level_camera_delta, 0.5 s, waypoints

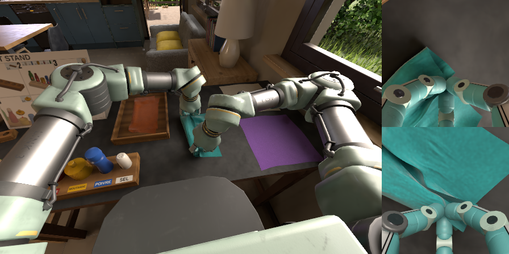R 29 449 293, -21 96 19, 12 22 -97, 2, tips 0 -10 147, 8 3 146, -8 3 146. L -6 453 495, -3 92 38, -6 -38 92, 2, tips 0 9 146, 7 -3 146, -9 -4 147. Base. Head -10 48. Camera 484, 0 75 66, 100 0 0

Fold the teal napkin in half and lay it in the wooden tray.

R499479500500500500498t500501500i496500498m504499498 L499478502501498499498t500498499i497501498m506502498 B500500500 E500500
